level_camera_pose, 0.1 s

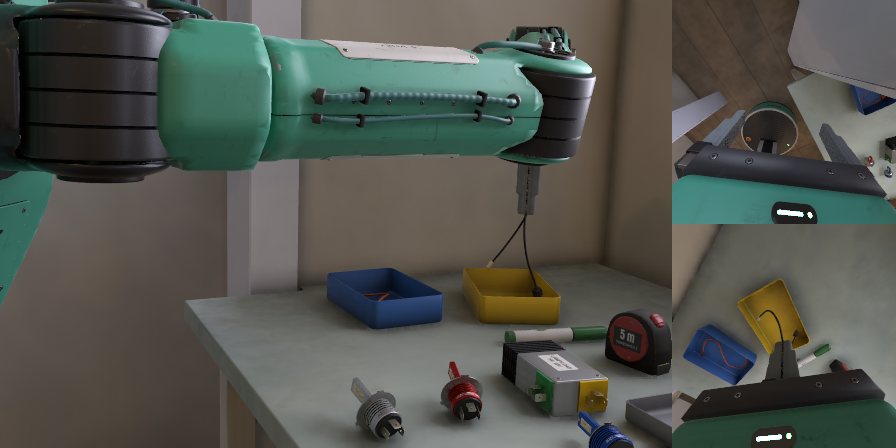R 271 191 1151, 0 100 1, 96 0 -27, 1. L -224 72 1171, 0 100 0, 96 0 -28, 110. Camera 345, 0 19 98, 100 -2 0
R568548538500600501596500473001 L444518543500600500596500472110

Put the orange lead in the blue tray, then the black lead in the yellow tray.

R567555538500600501594500467000
